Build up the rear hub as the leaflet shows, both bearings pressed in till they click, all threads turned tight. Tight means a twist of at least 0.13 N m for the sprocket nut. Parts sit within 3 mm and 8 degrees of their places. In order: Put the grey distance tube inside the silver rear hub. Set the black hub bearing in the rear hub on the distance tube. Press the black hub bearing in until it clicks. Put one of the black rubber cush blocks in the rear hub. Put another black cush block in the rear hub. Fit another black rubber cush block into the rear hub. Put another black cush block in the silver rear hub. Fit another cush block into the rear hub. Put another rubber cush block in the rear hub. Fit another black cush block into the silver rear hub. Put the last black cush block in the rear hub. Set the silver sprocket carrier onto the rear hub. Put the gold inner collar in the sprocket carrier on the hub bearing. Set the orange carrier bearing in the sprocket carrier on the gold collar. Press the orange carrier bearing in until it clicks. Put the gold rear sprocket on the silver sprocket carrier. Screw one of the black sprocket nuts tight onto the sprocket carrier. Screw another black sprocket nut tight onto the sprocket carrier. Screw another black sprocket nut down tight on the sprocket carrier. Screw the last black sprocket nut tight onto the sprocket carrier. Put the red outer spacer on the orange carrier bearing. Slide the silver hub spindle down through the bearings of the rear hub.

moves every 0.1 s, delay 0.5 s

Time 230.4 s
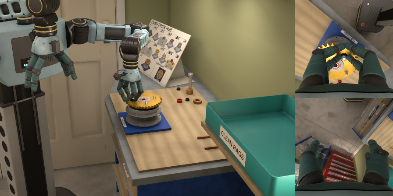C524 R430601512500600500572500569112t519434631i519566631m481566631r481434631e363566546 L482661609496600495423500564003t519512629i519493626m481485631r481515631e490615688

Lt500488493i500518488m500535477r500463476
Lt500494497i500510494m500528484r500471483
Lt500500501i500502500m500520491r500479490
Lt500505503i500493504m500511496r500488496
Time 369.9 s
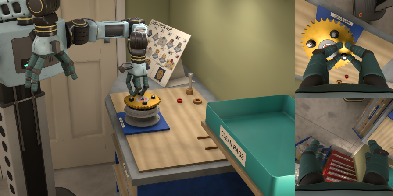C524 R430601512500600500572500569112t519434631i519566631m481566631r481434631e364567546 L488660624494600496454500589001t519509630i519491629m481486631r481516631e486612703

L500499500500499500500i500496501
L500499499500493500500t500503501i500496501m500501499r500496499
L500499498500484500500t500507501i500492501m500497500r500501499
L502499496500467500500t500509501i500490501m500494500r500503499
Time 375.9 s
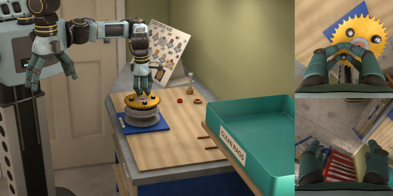C524 R430601512500600500572500569112t519434631i519566631m481566631r481434631e364566546 L496660624506600497448500415000t519509629i519493628m481485631r481514631e486612702

L488499501500578500500t500498499i500503498m500511495r500488495
L488499504499579500500t500504502i500495502m500503499r500496499
L489499506499578500500t500504501r500495498
L491500507500572500500
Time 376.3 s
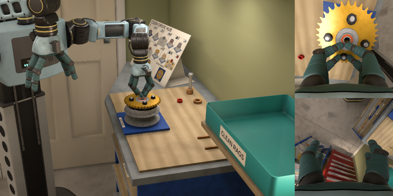C524 R430601513500600500572500569112t519434631i519566631m481566631r481434631e364566546 L493660622501600493402500482000t519507629i519495628m481486631r481515631e486612702

L493500507500563500500t500497499i500504499m500509497r500489496
L495500506500544500500t500492497i500511495m500515494r500483493
L497500503500525500500m500515493r500483493
Lr500483493
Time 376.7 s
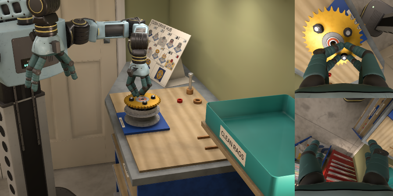C524 R430601512500600500572500569112t519434631i519566631m481566631r481434631e364567546 L490660623496600494421500561001t519509630i519492629m481486631r481516631e486612703

L499499501t500502501i500499501m500506498r500492498
Lt500504501i500495501m500503499r500495498
Lm500503499
L499499500500499500500i500497501
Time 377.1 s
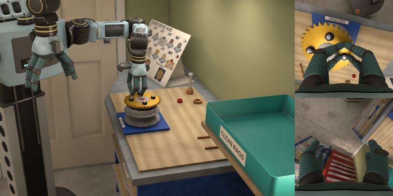C524 R430601512500600500572500569112t519434631i519566631m481566631r481434631e364567546 L488660625493600497464500593000t519507629i519495628m481487631r481515631e486612703

L499499499500493500500t500503501i500497501m500501499r500497499
L500498498500484500500t500506501i500493502m500497500r500501500
L502498496500467500500t500509501i500490502m500495500r500504500
L503498494500451500500m500495500r500504500e501498499
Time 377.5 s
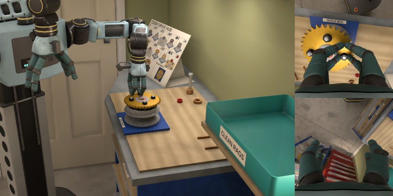C524 R430601512500600500572500569112t519434631i519566631m481566631r481434631e364567546 L488660625493600497467500595002t519510630i519491629m481486631r481516631e486612703

L505498493500437500500e501497499
L507499493500428500500
L509499495500423500500
L510499498500421500500
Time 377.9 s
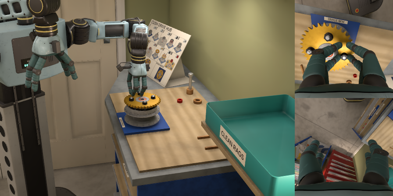C524 R430601513500600500572500569112t519434631i519566631m481566631r481434631e364566546 L488660625494600497454500589014t519516631i519486630m481484631r481517631e486612703

L511499500499420500500
L511499502499419500500
L510499505500419499500
L508500507500419500500
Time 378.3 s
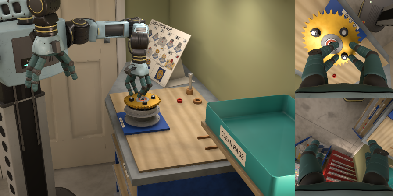C524 R430601512500600500572500569112t519434631i519566631m481566631r481434631e363566546 L491660622498600493404500527023t519520631i519481631m481480631r481520631e486612702

L506500509500420500500
L505499510500420500500e501497500
L502499511500420499500
L500499512500419499500
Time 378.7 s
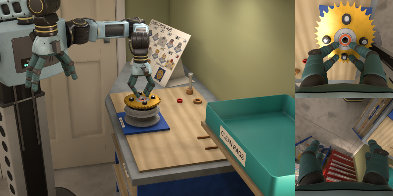C524 R430601513500600500572500569112t519434631i519566631m481566631r481434631e363566546 L495660623504600494417500444023t519520631i519480631m481480631r481520631e486612702

L497499512500419500500
L495499511500419500500
L493499510500419500500
L491500509500419500500
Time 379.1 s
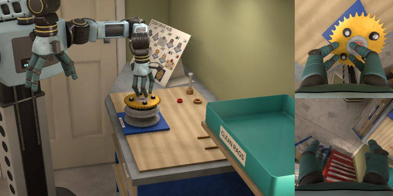C524 R430602512500600500572500569112t519434631i519566631m481566631r481434631e364567546 L497660626507600498477500403023t519520631i519480631m481480631r481520631e486611703

L489500507500419500500
L488499505500420501500
L487499502500420501500
L487499500500420501500e501498498
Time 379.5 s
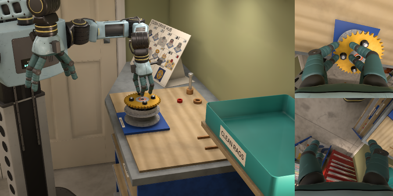C524 R430601512500600500572500569112t519434631i519566631m481566631r481434631e364567546 L496660630506600504568499427023t519520631i519480631m481480631r481520631e485611703

L487500497500419501500
L488500495500420500500
L490500494500426500500
L492501493500435500500
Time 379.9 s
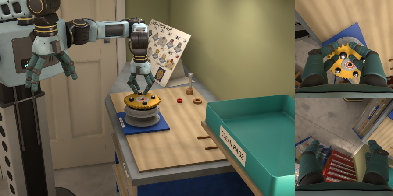C524 R430601512500600500572500569112t519434631i519566631m481566631r481434631e364567546 L493660631501600506600500493023t519520631i519480631m481480631r481520631e485612704

L495501495500455501500
hold
hold
L498500500500496500500
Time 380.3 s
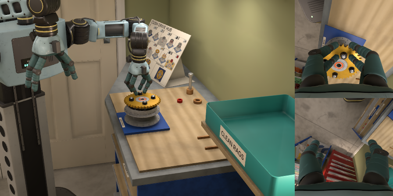C524 R430601513500600500572500569112t519434631i519566631m481566631r481434631e364566546 L489660630496600505571500570023t519520631i519480631m481480631r481520631e485611703

Lm500500501
hold
hold
L499500501500502500500t500495500i500505500m500505500r500495500
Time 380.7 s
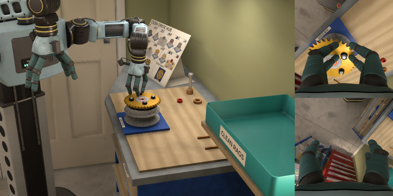C524 R430601512500600500572500569112t519434631i519566631m481566631r481434631e363566546 L488660628494600503540500592023t519520631i519480631m481480631r481520631e485612703

L499500501500505500500
L500500503500514500500t500495500i500505500m500505500r500495500
L501500504500525500500t500495500i500506500m500505500r500495500
L503499505500540500500t500495500i500505500m500505500r500500499
L505499506500554500500t500499500i500502499m500503499r500497499
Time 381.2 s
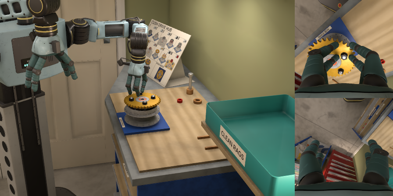C524 R430601512500600500572500569112t519434631i519566631m481566631r481434631e364566546 L488660628494600502539500592022t519519631i519481631m481481631r481520631e485612703

L507500506501566499500t500498498i500506497m500508497r500492497
L508500506501573499500t500495497i500511495m500513494r500486495
L509500504500577499500t500492496i500513493m500517492r500483493
L510499502500578500500i500510495e501497499
